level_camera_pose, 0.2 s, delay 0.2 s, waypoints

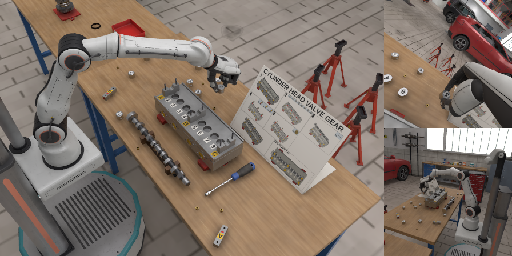R 117 1034 1121, 1 100 1, 81 -1 59, 12, tips 21 45 176, 22 91 178, 9 64 89, -14 60 79, -31 60 72. Base. Camera 1178, 0 76 65, 100 0 0
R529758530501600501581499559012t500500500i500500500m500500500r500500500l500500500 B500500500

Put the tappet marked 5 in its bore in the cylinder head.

R520745511500600499581501559000t502519494i503478493m500499501l501499501
